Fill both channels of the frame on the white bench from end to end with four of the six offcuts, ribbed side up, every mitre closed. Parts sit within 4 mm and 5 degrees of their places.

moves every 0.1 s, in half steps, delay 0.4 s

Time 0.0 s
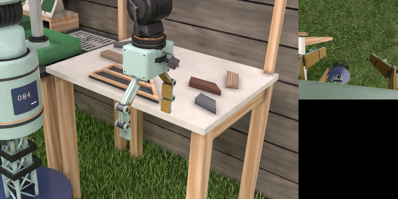C526 R502639494500600500440500420176e438475555

hold
B498500504
B494500515
B488500530
B482501544
B477502555
B474503564
B471504570
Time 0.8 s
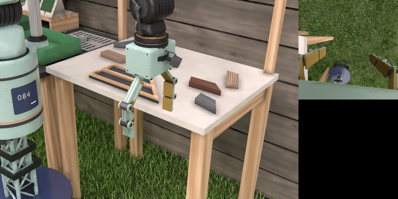C526 R505639500500600501442501418176e438475556

B470506573
B471508573
B474509568
B477509561
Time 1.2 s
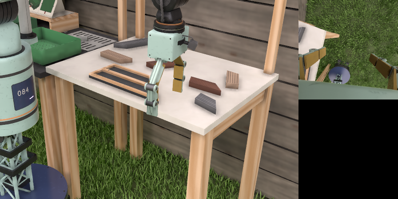C526 R518639535500600500457500410176e443475577

B481508551
B486507539
B492505525
hold
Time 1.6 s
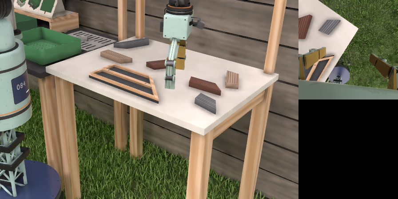C526 R527639583499600499477499403176e445475609

hold
hold
hold
hold
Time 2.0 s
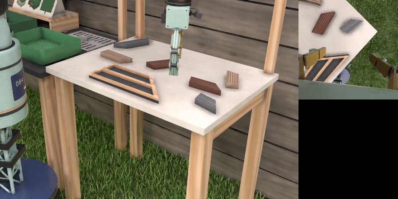C526 R528639607500600498488498401176e443475628

hold
R504502501500504500460
R514506498500510500460
R534516496500522500460
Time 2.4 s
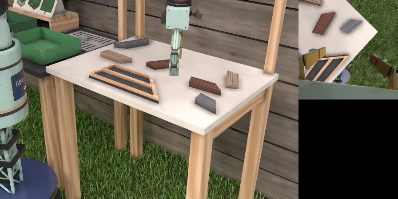C526 R529639606500600500487500401176e443475627

R555528494500536500460
R577542494500552500460
R590552493499560498460
R590560493499560498460
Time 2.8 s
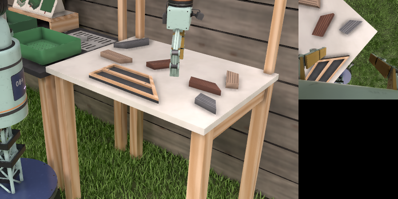C526 R531639606500600500482500402169e444476627

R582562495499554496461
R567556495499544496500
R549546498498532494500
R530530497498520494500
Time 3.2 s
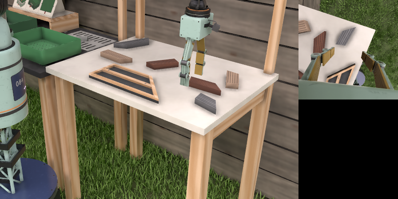C526 R547649604498600500445499416111e456489625

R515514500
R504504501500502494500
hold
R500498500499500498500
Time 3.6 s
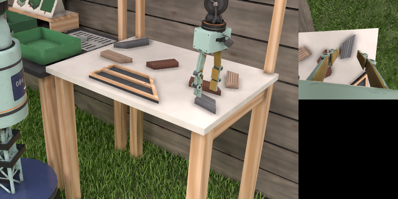C526 R560660603498600500423498437080e468505624

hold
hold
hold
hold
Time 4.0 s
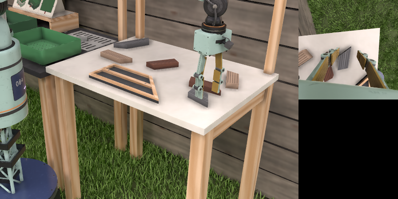C526 R561661603500600500421500439080e468506624

R499500502
R496500507
R492500521
R485500536
R481500547
R476504555
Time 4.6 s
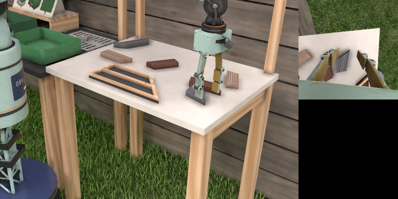C526 R561661604500600500421500438080e468506624

R478512552
R483520540
R489528526
R494532514
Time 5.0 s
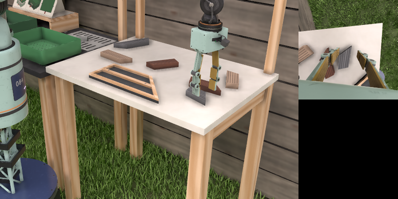C526 R558661610500600500421500438080e467503628

R497526505
R500518500
hold
hold
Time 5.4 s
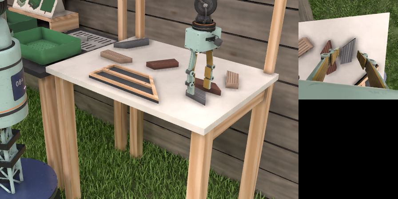C526 R554665620500600499421500439080e467501633

R500500500
R500500500500502500460
R500502500500502500460
R500500500500500500460
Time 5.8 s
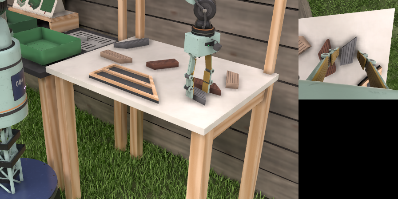C526 R554669620500600500421500438080e469504633

hold
R500500500500500500460
R500500500500500500460
R500500500500500500490
